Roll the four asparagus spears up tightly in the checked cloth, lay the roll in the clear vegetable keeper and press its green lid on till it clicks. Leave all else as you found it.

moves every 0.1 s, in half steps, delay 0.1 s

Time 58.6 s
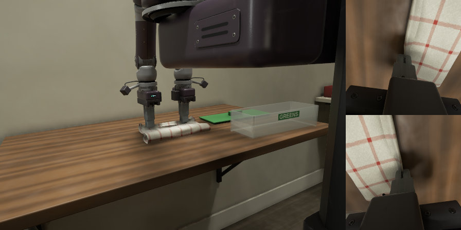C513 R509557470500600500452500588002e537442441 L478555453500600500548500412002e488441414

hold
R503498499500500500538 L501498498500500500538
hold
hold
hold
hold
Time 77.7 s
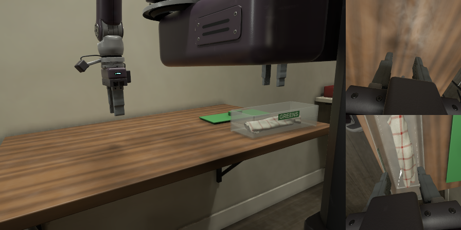C513 R588523454500600500458500591052e588399432 L458535417500600500548500412040e474414392

hold
hold
R499500497
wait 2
R494502517500500500497
R484508539
R476514562
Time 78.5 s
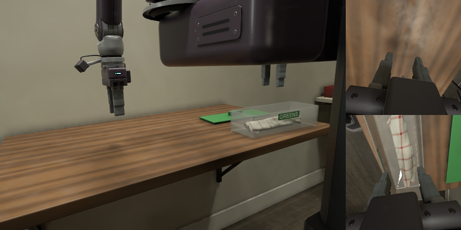C513 R586524457500600500458500591049e587401435 L458534417500600500548500412040e474414392

R470518579
R469520587
R469520587
R467522586
R468526584
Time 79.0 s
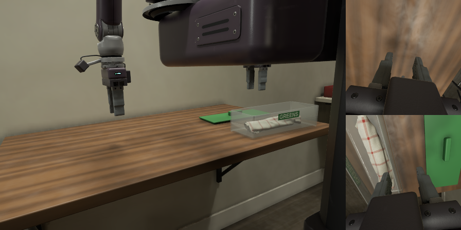C513 R577531482501600499458501591049e582412447 L458535417500600500548500412040e474414392

R470538581
R472548575
R478552562
R482552549504500502500
R487540534
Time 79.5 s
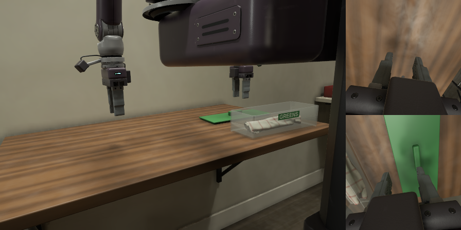C513 R571543499501600499458501591049e578431458 L458535417500600500548500412040e474414392

R493526521
R496512509
hold
R501498498
hold
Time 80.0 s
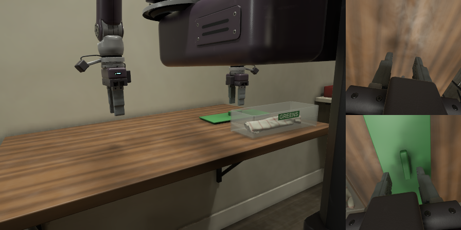C513 R569548503500600500458500591049e577436459 L458535417500600500548500412040e474414392

R500500500
R500514500
R500526500
R498528499
R498524499
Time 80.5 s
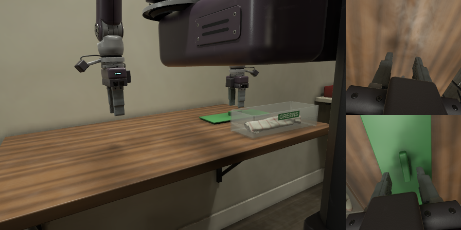C513 R569552504500600500458500591049e577441460 L458535417500600500548500412040e474414392

R501520498
R501518498
R501518498
R499518497
hold
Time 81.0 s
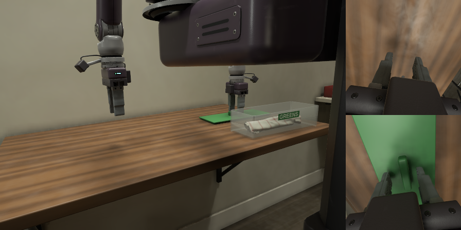C513 R569558504500600500458500591049e577446461 L458535417500600500548500412040e474414392

R500500500
hold
R501498498
R501498498500500500460
R499498497500500500460
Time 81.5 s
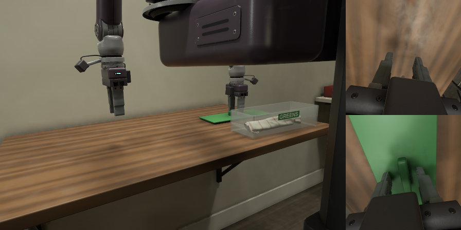C513 R569559504500600500458500591047e577446461 L458535417500600500548500412040e474414392

R499498497500500500460
hold
R502494496
R503476493
R505450489
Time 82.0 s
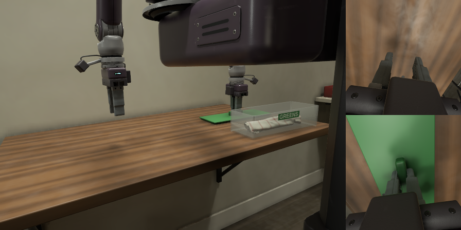C513 R569557504500600500458500591015e577444461 L458535417500600500548500412040e474414392

R508426477
R514412465
R521412450
R529424436
R537454420
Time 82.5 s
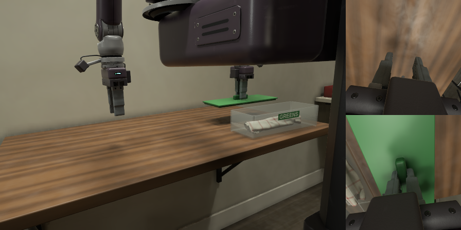C513 R574536493500600501458499591015e580421453 L458535417500600500548500412040e474414392

R540480408
R542494405
R542500403
R540504408
R534502421
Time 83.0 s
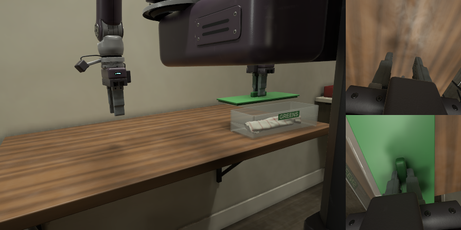C513 R585534469500600501458499591015e586411444 L458535417500600500548500412040e474414392

R528500440
R519500458
R508500477
hold
hold
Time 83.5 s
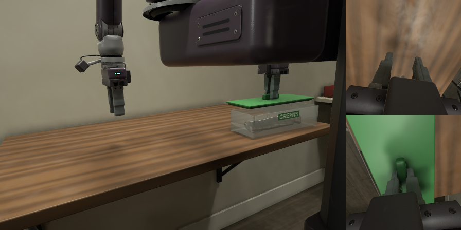C513 R589535460500600500458500591015e589409441 L458535417500600500548500412040e474414392

R501498498
R503498495
R508504482
R513510473500502500500
R511514476
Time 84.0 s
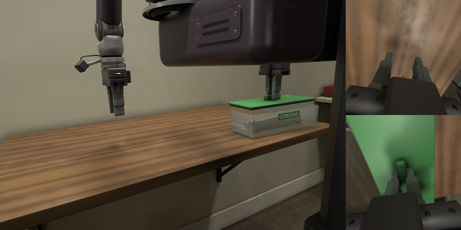C513 R590536457500600500459500591015e590410441 L458535417500600500548500412040e474414392

R507516485
R503514495
R499512497
R499510497
R501510498
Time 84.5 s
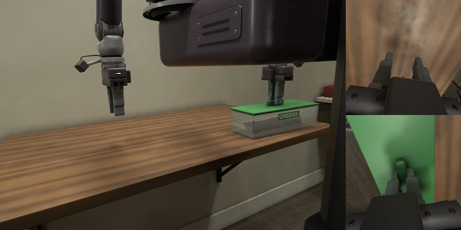C513 R591540455500600500459500591015e591413443 L458535417500600500548500412040e474414392

R501512498
R501518498
hold
hold
R501512498
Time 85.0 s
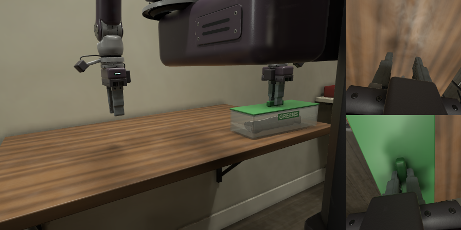C513 R591540455500600500459500591015e591414444 L458535417500600500548500412040e474414392

R501508498
R501504498
R501502498
hold
hold
R501498498
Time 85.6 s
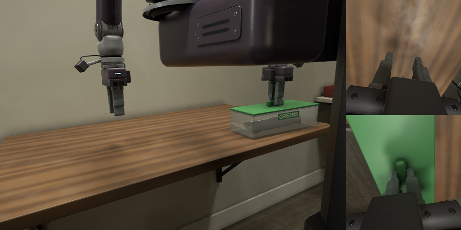C513 R591540455500600500459500591015e591414443 L458535417500600500548500412040e474414392

hold
hold
hold
R501498498500500500535
hold
hold
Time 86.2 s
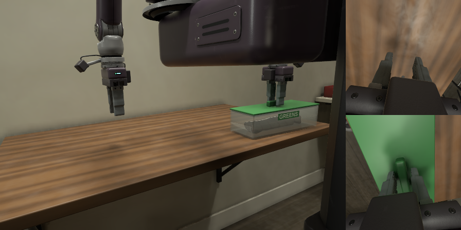C513 R591540455500600500459500591050e591414443 L458535417500600500548500412040e474414392

hold
R501492498
R499478497
R499458497
R501436494
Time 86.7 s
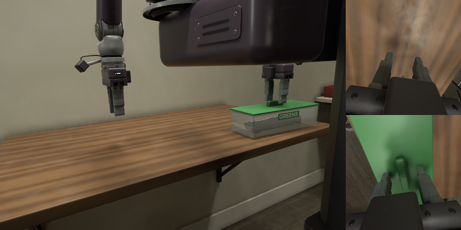C513 R591535455500600500459500591050e591409440 L458535417500600500548500412040e474414392

R502426490
R508430484
R510444478
R509462480
R506476483
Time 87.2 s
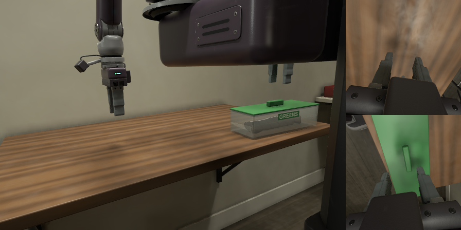C513 R593519452500600500459500591050e592396428 L458535417500600500548500412040e474414392

hold
R502498496500500500500
hold
R501498498
hold
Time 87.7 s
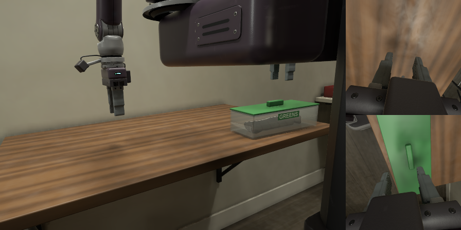C513 R593518451500600500459500591050e592395426 L458535417500600500548500412040e474414392

hold
hold
hold
hold
hold
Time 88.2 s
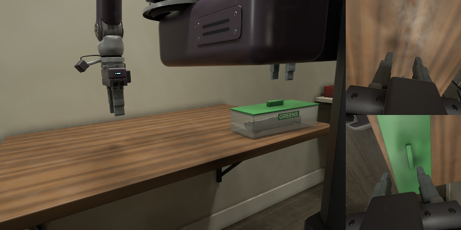C513 R593518451500600500459500591050e592395426 L458535417500600500548500412040e474414392

done
